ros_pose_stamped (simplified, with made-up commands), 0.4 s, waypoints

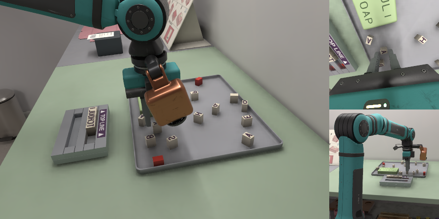R 692 -9 43, 0 0 -100, 97 25 0, 26. Camera 769 -464 349, -10 85 -52, 99 7 -8
pose: {position: {x: 0.6920, y: -0.0095, z: 0.0431}, orientation: {x: -0.613, y: -0.790, z: 0.000, w: 0.001}}
gripper: {position: 0.0260}

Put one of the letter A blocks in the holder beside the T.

pose: {position: {x: 0.6920, y: -0.0095, z: 0.0298}, orientation: {x: -0.613, y: -0.790, z: 0.000, w: 0.001}}
